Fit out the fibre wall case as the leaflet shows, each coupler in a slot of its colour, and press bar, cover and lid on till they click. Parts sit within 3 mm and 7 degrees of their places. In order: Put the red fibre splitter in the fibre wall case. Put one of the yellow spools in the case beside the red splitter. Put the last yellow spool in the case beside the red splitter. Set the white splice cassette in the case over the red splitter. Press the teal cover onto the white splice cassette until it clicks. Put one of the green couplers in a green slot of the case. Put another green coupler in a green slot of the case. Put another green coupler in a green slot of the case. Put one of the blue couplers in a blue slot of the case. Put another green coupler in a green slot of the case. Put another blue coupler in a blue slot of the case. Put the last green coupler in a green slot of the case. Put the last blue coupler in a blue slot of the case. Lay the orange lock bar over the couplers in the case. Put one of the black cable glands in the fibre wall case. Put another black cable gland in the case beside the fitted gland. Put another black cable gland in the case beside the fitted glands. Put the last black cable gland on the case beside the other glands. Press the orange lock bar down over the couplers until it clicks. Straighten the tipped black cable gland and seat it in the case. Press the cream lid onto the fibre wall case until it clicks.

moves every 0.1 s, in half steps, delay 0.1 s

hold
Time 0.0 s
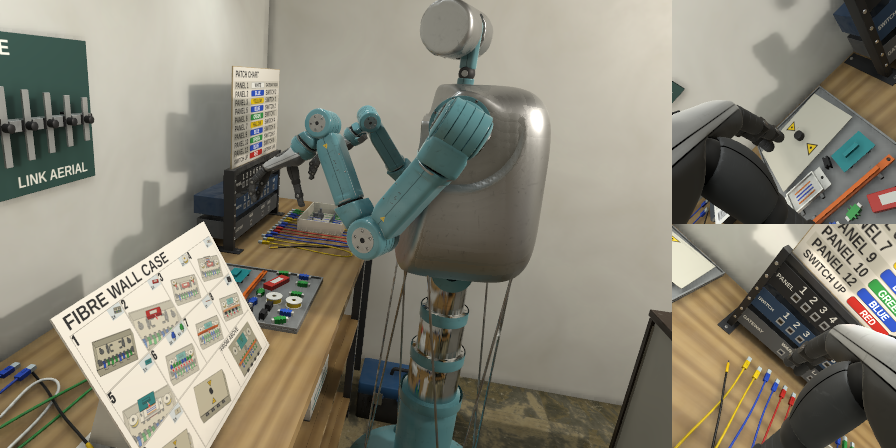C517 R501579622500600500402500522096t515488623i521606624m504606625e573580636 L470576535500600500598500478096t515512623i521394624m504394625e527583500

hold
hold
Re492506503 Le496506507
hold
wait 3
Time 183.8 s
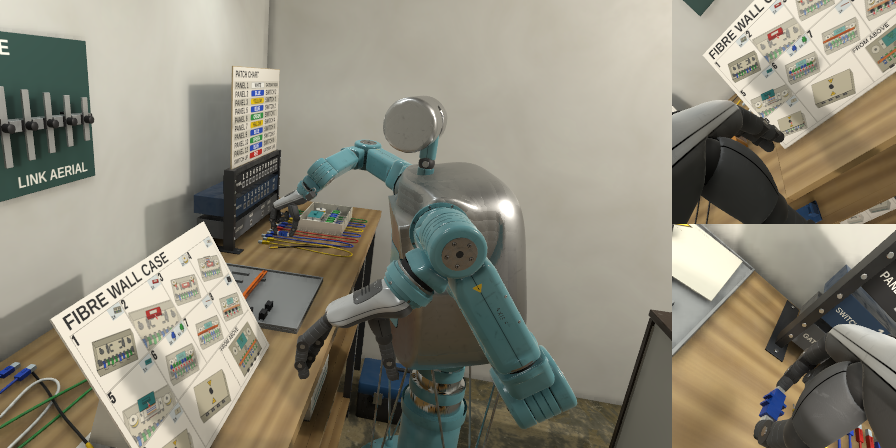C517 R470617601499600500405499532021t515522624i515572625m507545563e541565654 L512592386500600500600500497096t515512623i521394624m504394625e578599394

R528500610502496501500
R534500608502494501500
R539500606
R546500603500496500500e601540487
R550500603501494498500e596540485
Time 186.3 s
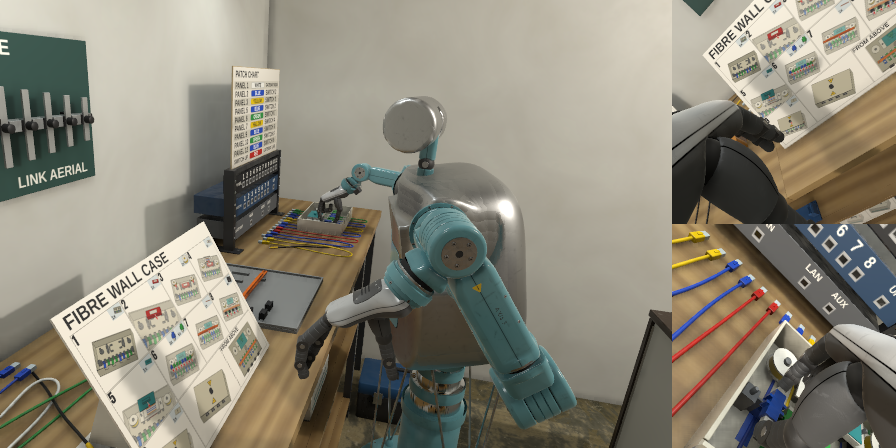C517 R503632678498600501402498518022t515522624i515572625m507545563e594586647 L512592386500600500600500498096t515512623i521394624m504394625e578599394

R500514500
hold
hold
Rt501510498i502490498
Rt500503500i500497500
Rt500499500i500501500
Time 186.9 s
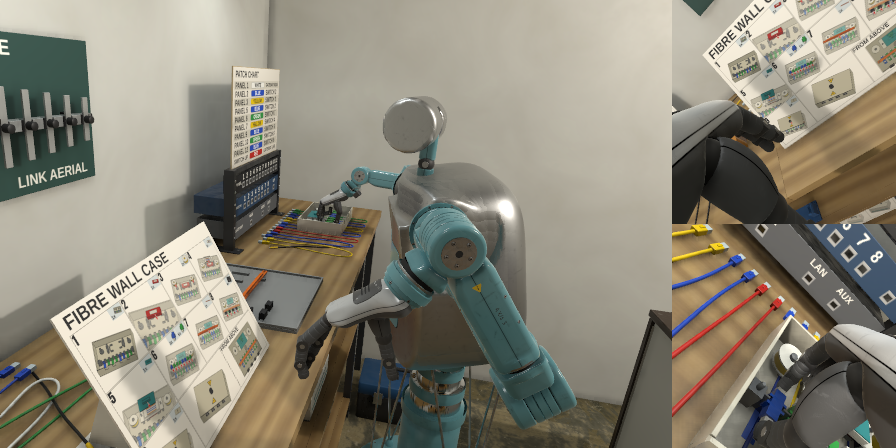C517 R503634678498600501402498518023t515521624i515572626m507545563e594586647 L512592386500600500600500498096t515512623i521394624m504394625e578599394

Rt500499500i500501500
Rt500498500i500502500
Rt500498500i500502500
Rt500496500i500503500
Rt500497500m500499502
Rm500499506
hold
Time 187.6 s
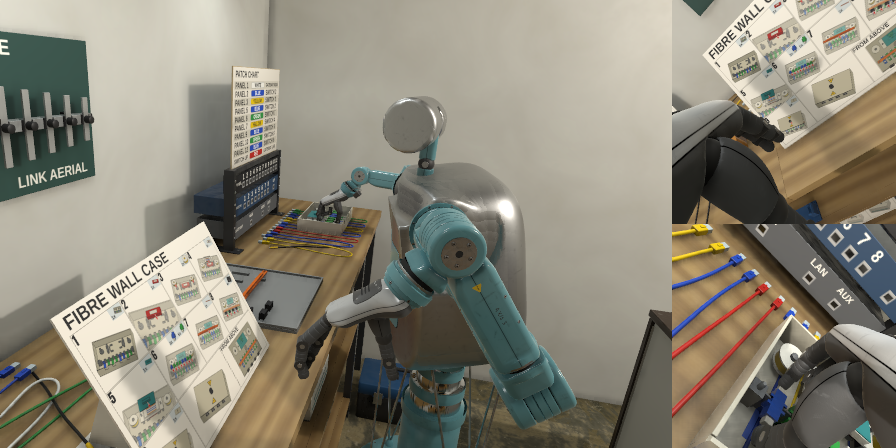C517 R503634678498600501402498518029t515517624i515577626m507544564e594586647 L512592386500600500600500498096t515512623i521394624m504394625e578599394

R500496500t500498500i500502500m500500506
R500480500m499500506
R500460500e500500500
R500446500
R500446500m500500501
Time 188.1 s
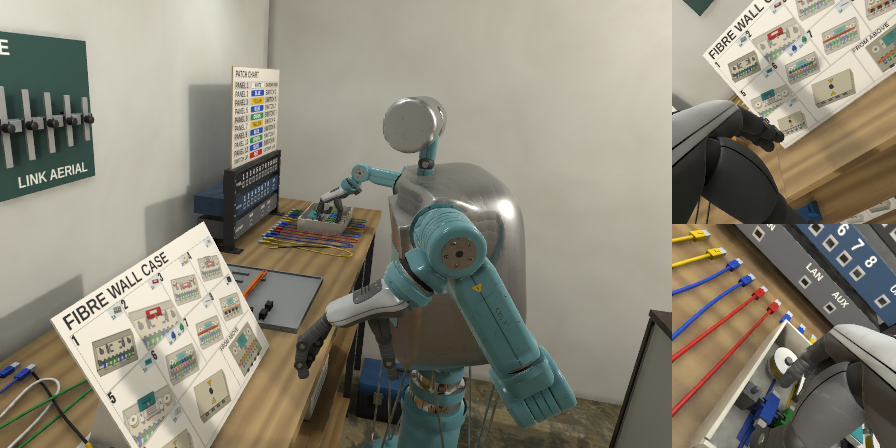C517 R503630678498600501402498518031t515515624i515578626m506544573e594585647 L512592386500600500600500498096t515512623i521394624m504394625e578599394

R500466500
hold
hold
hold
Rt500499500i501502500m500500501
Rt500494501i501508501m500501512
